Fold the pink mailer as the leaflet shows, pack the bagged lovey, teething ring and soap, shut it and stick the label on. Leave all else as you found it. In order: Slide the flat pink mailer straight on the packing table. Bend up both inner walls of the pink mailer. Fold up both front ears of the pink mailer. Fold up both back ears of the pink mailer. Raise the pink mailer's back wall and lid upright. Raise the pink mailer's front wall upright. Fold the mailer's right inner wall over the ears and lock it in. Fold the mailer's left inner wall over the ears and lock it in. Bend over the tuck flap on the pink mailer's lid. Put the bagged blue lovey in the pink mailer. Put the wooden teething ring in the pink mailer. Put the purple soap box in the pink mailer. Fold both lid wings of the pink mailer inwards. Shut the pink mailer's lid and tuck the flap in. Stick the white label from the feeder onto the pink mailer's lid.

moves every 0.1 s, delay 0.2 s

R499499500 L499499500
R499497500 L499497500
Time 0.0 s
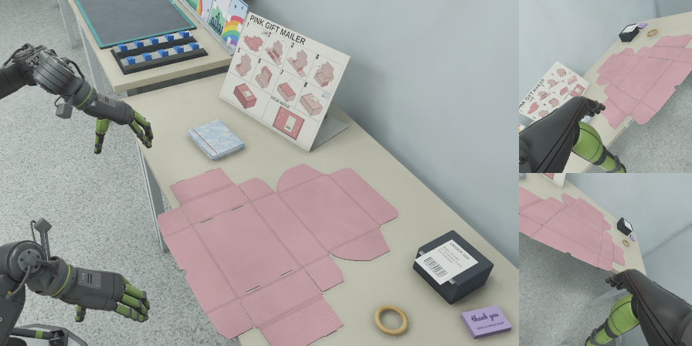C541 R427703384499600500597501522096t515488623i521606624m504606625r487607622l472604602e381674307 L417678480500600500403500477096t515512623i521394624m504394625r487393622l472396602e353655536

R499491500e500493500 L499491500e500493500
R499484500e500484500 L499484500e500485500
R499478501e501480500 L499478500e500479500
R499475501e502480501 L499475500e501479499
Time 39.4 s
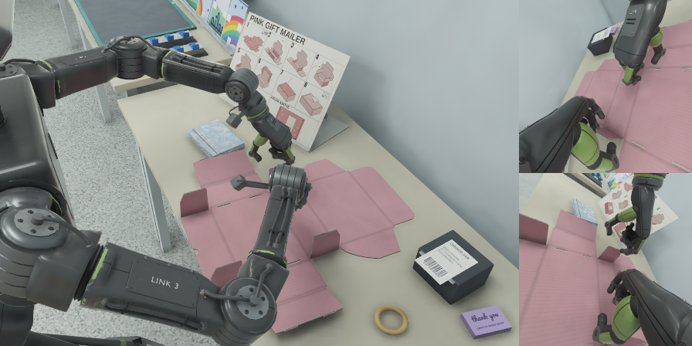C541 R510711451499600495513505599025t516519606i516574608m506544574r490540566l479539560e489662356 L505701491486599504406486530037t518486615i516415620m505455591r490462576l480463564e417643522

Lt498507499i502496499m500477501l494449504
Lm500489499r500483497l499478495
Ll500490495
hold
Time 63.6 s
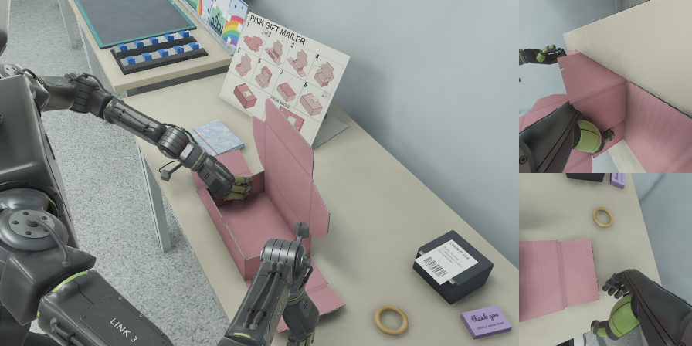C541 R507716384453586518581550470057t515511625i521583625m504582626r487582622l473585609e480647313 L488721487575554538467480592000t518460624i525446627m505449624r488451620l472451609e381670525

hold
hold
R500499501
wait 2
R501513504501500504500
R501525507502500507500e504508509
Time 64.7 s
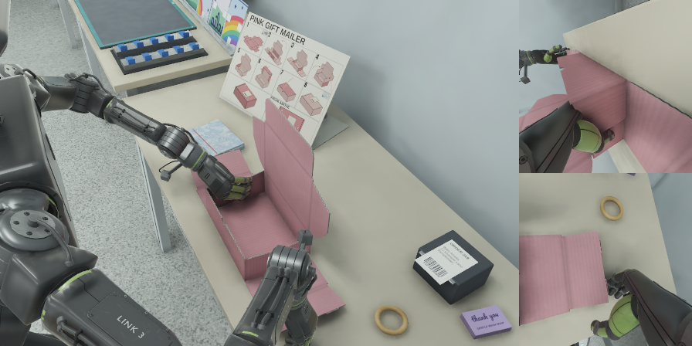C541 R505723388448583519578556472057t515511625i521583625m504582626r487582622l473585609e481649316 L488721487575554538467480592000t518460624i525446627m505449624r488451620l472451609e381670525

R490498521
R491497518i500498501
R493494515
R495490512
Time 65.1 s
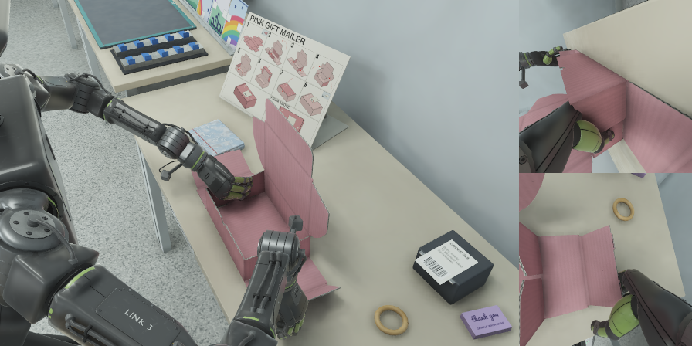C541 R502722397448583519578556471057t515511625i521583625m504582626r487582622l473585609e484652322 L488721488575553538467480592000t518460624i525446627m505449624r488451620l472451609e381670525

R496484509i500499500
R496478508
R496478508500497498500
R495481508501493494500
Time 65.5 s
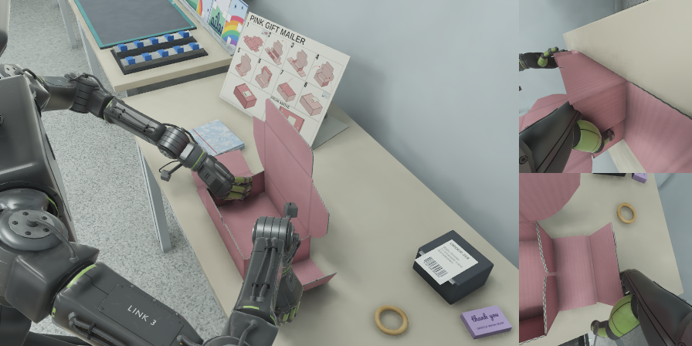C541 R499717401448583519578556471056t515511625i521582626m504582626r487582622l473585609e485652325 L488721488575553538467480592000t518460624i525446627m505449624r488451620l472451609e381670525

R493484509501485486500
R492486509502478478500i501500499e500492496
R492489508502475475500
R493493507501475474500
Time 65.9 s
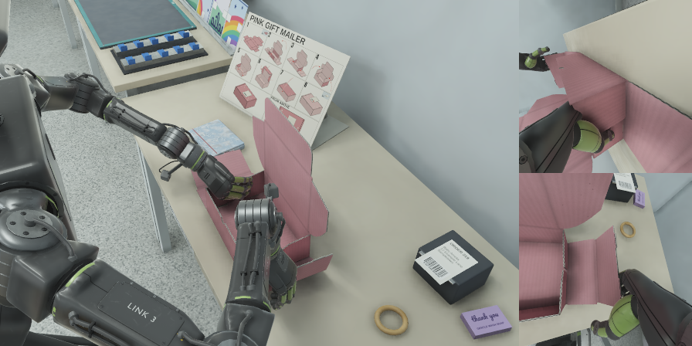C541 R497710404459590513589543486056t515511625i521582626m504582626r487582622l473585609e486649325 L488721488575553538467480592000t518460624i525446627m505450624r488451620l472451609e380670525

R494498506501478473500
R495500505501481472500
R497501505501483471500
R499502505502484470500
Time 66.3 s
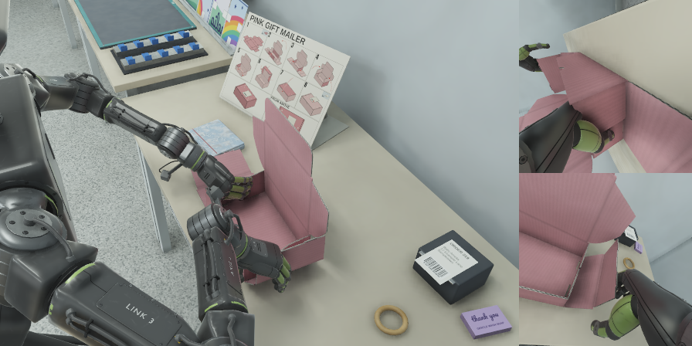C541 R496707406495600506598504521057t515511625i521582625m504582626r487583622l473585609e485649323 L488721488575553538467480592000t518460624i525446627m505450624r488451620l472451609e381670525

R500502505502484469500e492513494
R501503505502484470500i500500501e492511494
R502502506502483474500e492506491
R504502508501482478500
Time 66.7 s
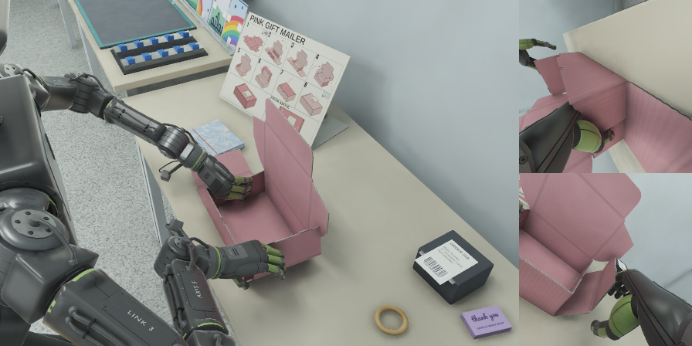C541 R497708408537592512582462543057t515511625i521582625m504582626r487583622l473585609e482654320 L488721488575553538467480592000t517460624i525446627m505450624r488451620l472451609e381670525

R505501511500481482500
R506501515499479487500
R509499524498477491500
R511499531497476492500
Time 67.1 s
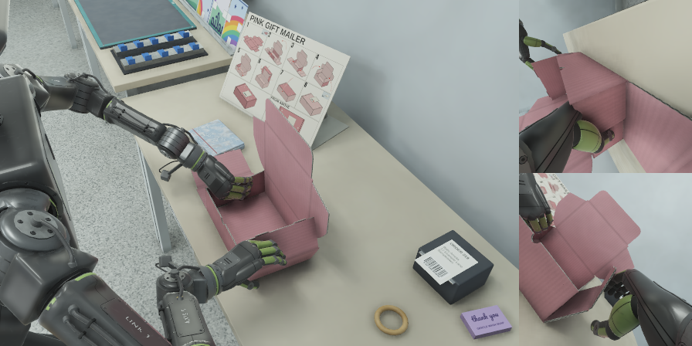C541 R499709412558577527551440562056t515511625i521582626m504582626r487583622l473585609e479656317 L488721488575553538467480592000t518460624i525446627m505450624r488451620l472451609e381670525

R513502533495475489500e511492512
R513506530492475486500i501502500e513492516
R512506527490475485500
R511505524490475485500i502503500
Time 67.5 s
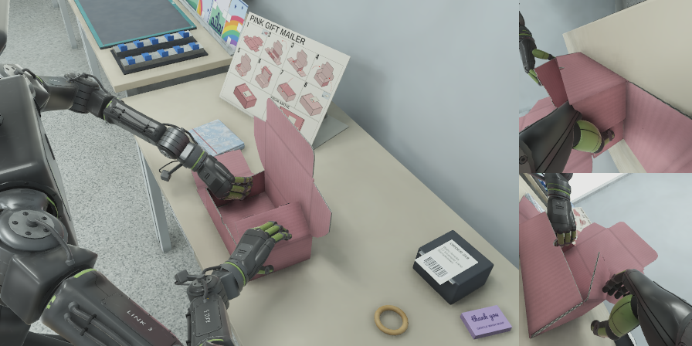C541 R504709425557570544515439578055t515511625i520580626m504582626r487583622l473585609e481652318 L488721488575553539467479592000t517460624i525446627m505450624r488451620l472451609e381670525

R510504519491477487500
R508503514491479488500e510490514
R506501509493485491500
R503501504496493496500
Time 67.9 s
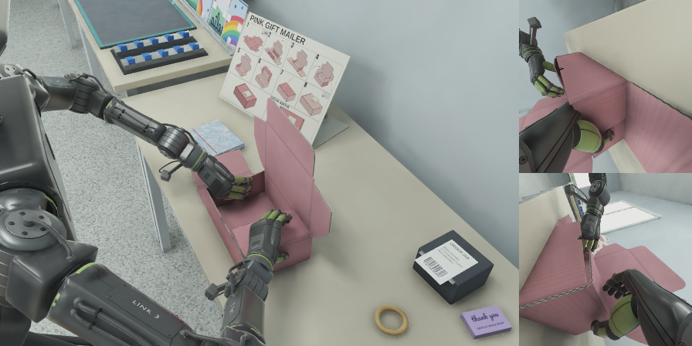C541 R509711434553564555473451583057t515511625i521584625m504582626r487583622l473585609e485650323 L488721488575553539467480592000t517460624i525446627m505450624r488451620l472451609e381670525

hold
Ri501499500
hold
R500503501496500498500t500505500i500495500m500495500r500495500l500495500 L499508504
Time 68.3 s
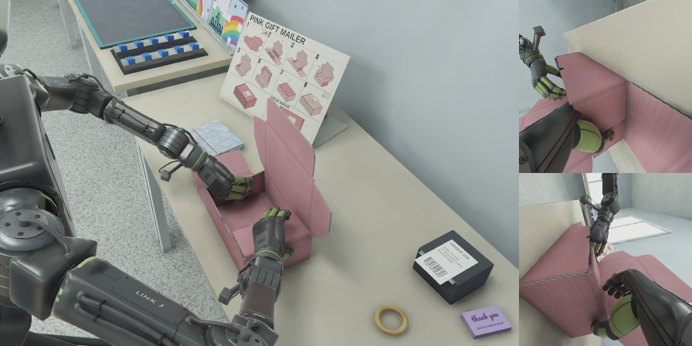C541 R510711436552564557462457582057t515511625i521584625m504582626r487583622l473585609e488646327 L488721488575553539467480592000t517460624i525446627m505450624r488451620l472451609e380670525

R499509502490501496500
R499512502488500495500t500505500m500495500r500495500l500495500e506494510 L500507504
R499511502490500495500t500499500i500501500m499495500r500495500l500495500e509487514 L500507504502500500500
R500509501492500496500m499495500r500495500l500495500 L500506504501501500500
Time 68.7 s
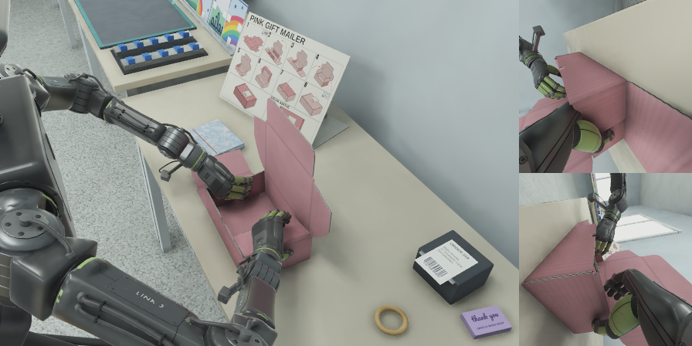C541 R510714436554567551462466586050t515514625i521581625m505578626r488578622l473580609e488647327 L488721488575553539467479592000t517460624i525446627m505450624r488451620l472451609e380670525

R501509499493500497500m500494500r500494500l500495500 L500506504501501500500
R501508498m500494500r500494500l500495500 L500505504
R501506498498500499500t500506499i500497500m500498499r500500499l499500500 L500505503501500500500
R502505497t500509499i500496500r500502500l500502500 L500504503
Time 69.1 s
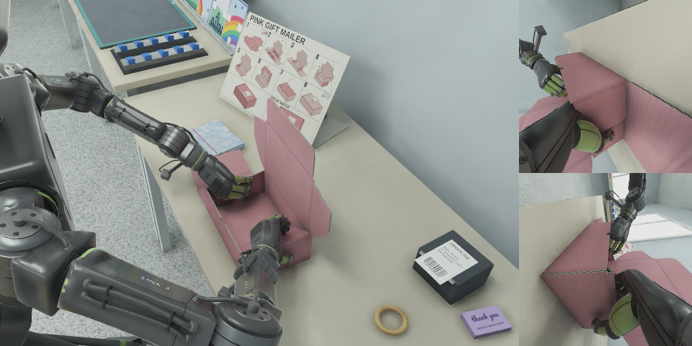C541 R510718435558569543459478589050t515513625i521583625m504572626r488571622l473574609e491642333 L488721488575554538468479592000t517460624i525446627m505450624r488451620l472451609e381670526

R502504497l500502500 L500504503501500501500
R501503497t500506500i500496500m501496500r500499500l500499500
R501502497t500505500i500495500m501495500r500497500l500497500 L500503502500501501500
R502502496501500499500t500505499i500495499m501494499r500496500l500496500
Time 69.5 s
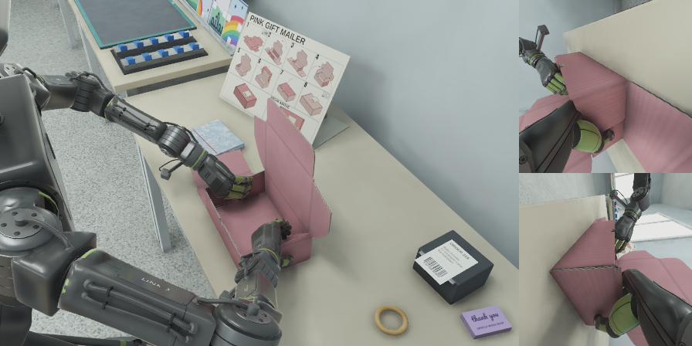C541 R510720434558569543459479589040t515521624i521580625m503572625r487572622l472574609e491643332 L488720488574555539467479592000t517460624i525446627m505449624r488451620l472451609e381669526

R501502496501499496500t501507499i500494499m500493499r500496500l500496500 L500503502501500500500
R500503496501499495500t501507498i500494499r500497500l500496500
R501502497501500497500t500507499i500495500m500493499r500497500
R501503496t500507498i500494499m500492498l500498500
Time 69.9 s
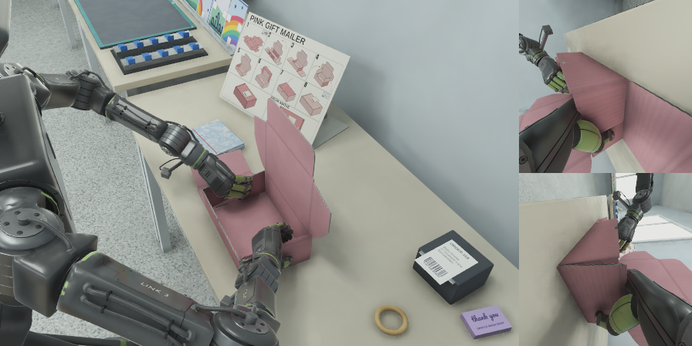C541 R511721433560567544457480588029t516528623i521574625m504569625r488568622l472570609e490645331 L488720488574556538468480592000t518460624i525446627m505449624r488451620l472451609e382668526

R501504496t501507499m500491498r500498500l500498500
R501505497t502508498i500493499m501490497r500498500l500498500
Rt502509498i500493499m501490497l500498500
R501504497t502510497i499493499m501489497r500497499
